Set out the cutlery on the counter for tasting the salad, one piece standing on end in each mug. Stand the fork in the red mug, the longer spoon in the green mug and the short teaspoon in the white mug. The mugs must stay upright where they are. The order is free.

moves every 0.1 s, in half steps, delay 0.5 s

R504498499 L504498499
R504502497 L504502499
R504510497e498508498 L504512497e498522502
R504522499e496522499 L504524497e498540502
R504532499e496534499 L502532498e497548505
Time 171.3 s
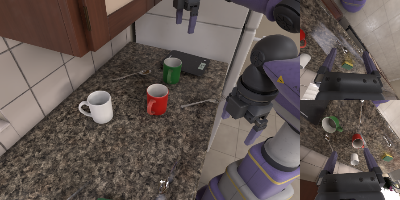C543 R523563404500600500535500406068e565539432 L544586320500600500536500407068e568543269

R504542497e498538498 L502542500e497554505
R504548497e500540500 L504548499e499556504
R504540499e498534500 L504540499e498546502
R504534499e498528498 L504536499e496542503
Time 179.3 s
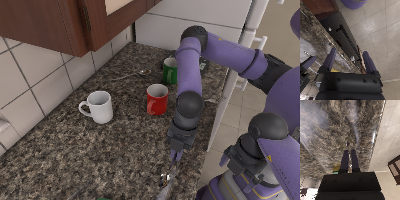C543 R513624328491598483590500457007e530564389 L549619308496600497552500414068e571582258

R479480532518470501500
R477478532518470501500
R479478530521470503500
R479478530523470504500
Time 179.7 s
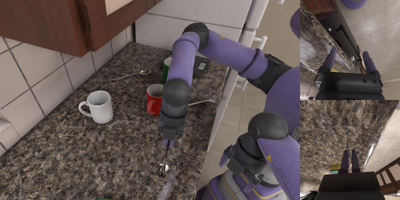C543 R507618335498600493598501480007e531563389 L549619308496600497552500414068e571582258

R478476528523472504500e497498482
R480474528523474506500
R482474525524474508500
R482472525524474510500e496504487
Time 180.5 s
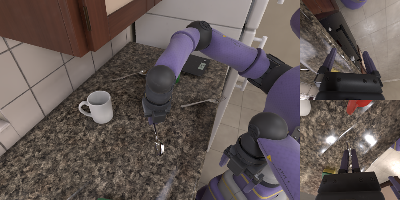C543 R497609348491597523597503526007e531559385 L549619308496600497552500414068e571582258

R487468518525482516500e499500494
R487466516525482518500e499500494
R484466515525482518500e501494494
R484466515526482520500e501494496
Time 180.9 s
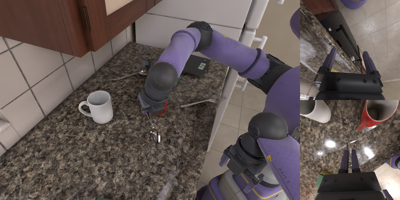C543 R492602353478590538590504544007e531560384 L549619308496600497552500414068e571582258

R482468515526484522500e504490497
R480470515524484522500e506486497
R478472516522484523500e506486499
R474472516522486523500
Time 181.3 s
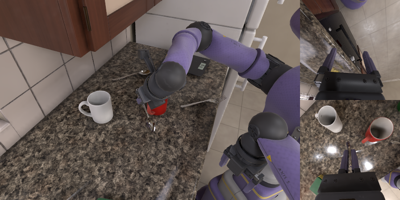C543 R488595357460577550582505557007e531559384 L549619308496600497552500414068e571582258

R472476517522486525500
R469480519523486527500
R463484522521488527500
R457490523521490527500
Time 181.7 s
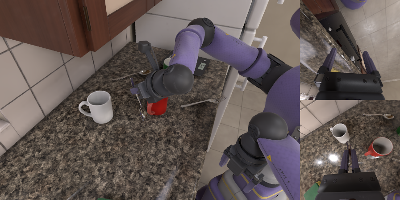C543 R483588361442558557573506568007e533556385 L549619308496600497552500414068e571582258

R451496524521490529500e489528504
R449498525519492529500
R457500523516494526500
R466500518514494520500
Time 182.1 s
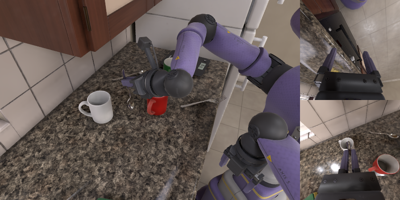C543 R475584365427536558564506576007e533556387 L549619308496600497552500414068e571582258

R476500514509494517500
R484500511506496513500
R493500505
hold
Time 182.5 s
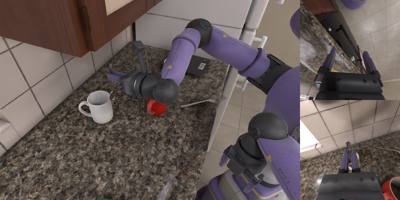C543 R463583370419510557558507581007e531561388 L549619308496600497552500414068e571582258

hold
hold
hold
R499508504497500494500
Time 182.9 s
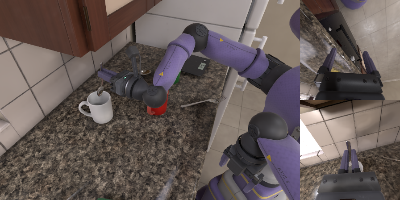C543 R458583373416497555554508584007e530563388 L549619308496600497552500414068e571582258

R491520508492500489500
R488530510489498486500
R488534512489498484500
R488534512489498484500
R488536512487498484500
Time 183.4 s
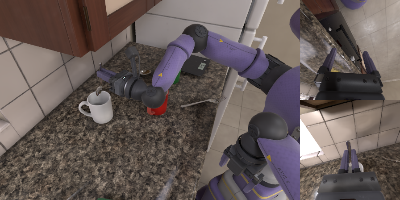C543 R457584373416498555554508584007e530563388 L549619308496600497552500414068e571582258

R488536512487498482500
R488536512489498482500
R489538510489498484500
R489536510489498484500
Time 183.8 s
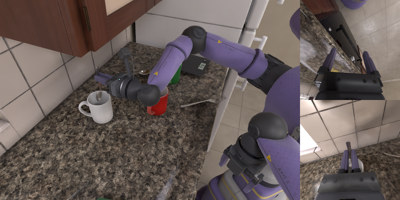C543 R454591376416512554555508583007e530566389 L549619308496600497552500414068e571582258

R491530508492498487500
R495522505492498491500
R499514504495498493500
R501510504497498494500
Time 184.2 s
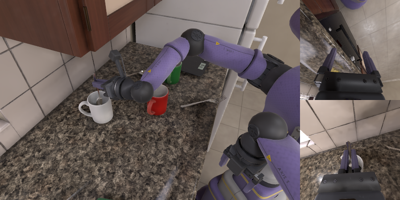C543 R450600379418528551555509583007e529568390 L549619308496600497552500414068e571582258

R500508502497500496500
R500506502497500496500
R502506502497500496500
R502504502498500498527
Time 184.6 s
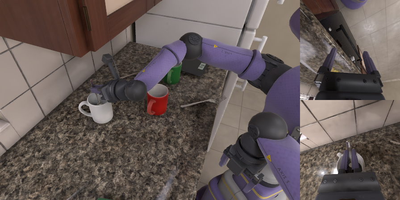C543 R447606381421539547554509583007e529571390 L549619308496600497552500414068e571582258

R504502499500500498500
hold
hold
R504496499
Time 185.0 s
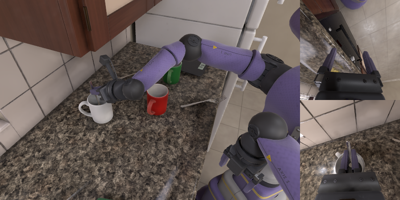C543 R446609381422542546554509584007e528572389 L549619308496600497552500414068e571582258

hold
hold
hold
hold
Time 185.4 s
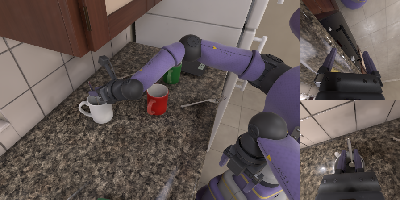C543 R446610381423544546555508583032e528572389 L549619308496600497552500414068e571582258

hold
R508498499
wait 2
R504496499
hold
R508494497
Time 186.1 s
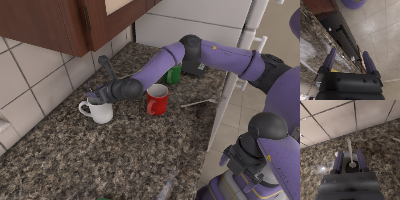C543 R446609381423544546554508583034e528572389 L549619308496600497552500414068e571582258

R526484487
R546474482500502500500
R555482499495512493500
R554496521489522486500
R545510539489528482500
R534518547487530482506
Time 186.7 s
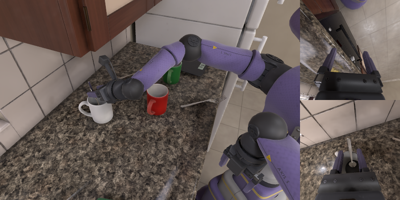C543 R447609381423544546554508583034e529570390 L549619308496600497552500414068e571582258

R530522548485530484500
R528522548485530484500
R526520544483530485500
R525520538484528487500
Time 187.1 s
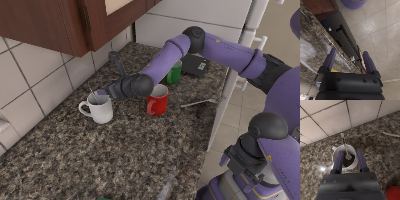C543 R458606382431551551564509577034e531567395 L549619308496600497552500414068e571582258

R524520534482528487500e497504494
R523516531480528489500
R523514527480528491500
R523516527480528491500
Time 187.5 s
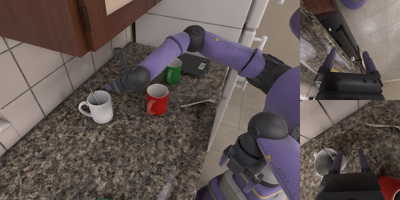C543 R463612393451565558580507559040e532568398 L549619308496600497552500414068e571582258

R522514525480528491500e494508491
R522514523481528493500e494508491
R519512519479528495500e495512493
R521514519477528496500e493514495
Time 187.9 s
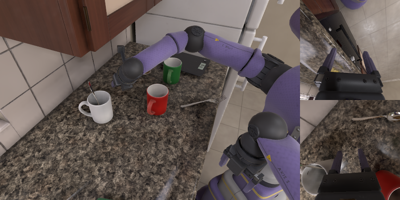C543 R467616401470578556592506540040e532569399 L549619308496600497552500414068e571582258

R521512519479528497500e493510493
R519512517480528499500
R517510515478528502500
R519510515478528502500
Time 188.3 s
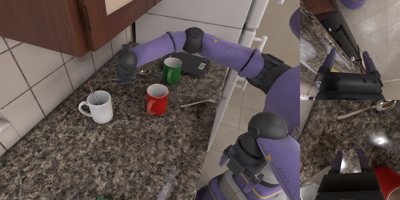C543 R471620407487587547598505518040e532571399 L549619308496600497552500414068e571582258

R517508515478528502500
R517508517480528503500
R515508516481528505500
R513506516481530505500
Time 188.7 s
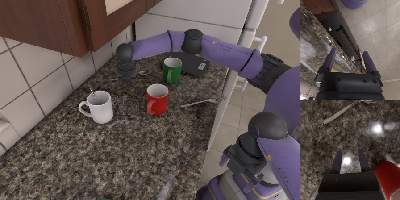C543 R474624411497594533600504495040e532573400 L549619308496600497552500414068e571582258

R513502516481530507500
R511502518481530509500e497508496
R512502520481528509500e497510496
R509498517484528511500e501510504
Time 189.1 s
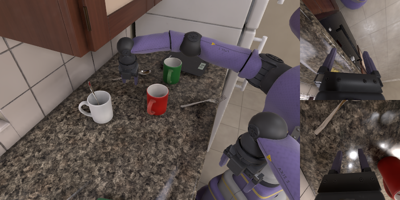C543 R476626415501599517596504473040e532575402 L549619308496600497552500414068e571582258

R509500517484530511500e505512507
R507498519484530511500e503512508
R508498521486530513500e504510513
R506496521486530514500e509506519
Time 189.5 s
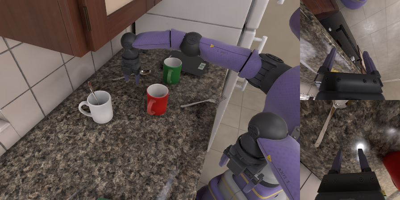C543 R477628420498600502587503451040e533576403 L549619308496600497552500414068e571582258

R504494522486530514500
R502494522488530514500
R502494522490532514500
R502494522490532516500
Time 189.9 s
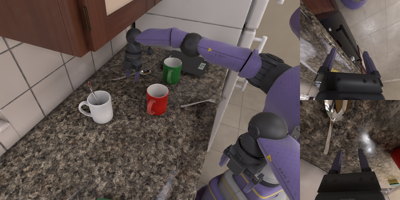C543 R477628425488599490574502432040e534578406 L549619308496600497552500414068e571582258

R501492520490528516500
R501492520492526515500e523500527
R502494514496520513500e520502525
R504494510497514509500e512502512
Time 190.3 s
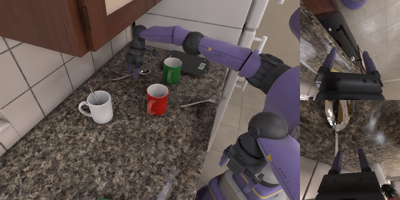C543 R476627431475596485555501417040e537577411 L549619308496600497552500414068e571582258

R503496506497510507500
R505496503499508504500
R506496501
R508496497500502502500
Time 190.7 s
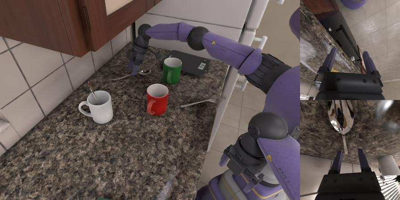C543 R474626436461591485536500407040e543576417 L549619308496600497552500414068e571583258

hold
hold
R503516495
R499532494
